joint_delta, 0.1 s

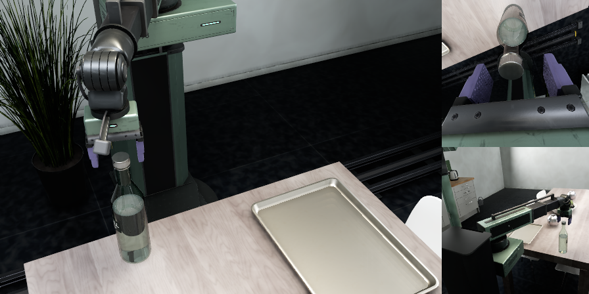R joints 26 102 102 0 -90 167, 594 -264 291, 0 0 -100, -22 -97 0, 76. Torso joints 754. Camera 1330 -391 867, -71 34 -61, 43 90 1

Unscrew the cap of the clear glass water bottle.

R501501501500495499488
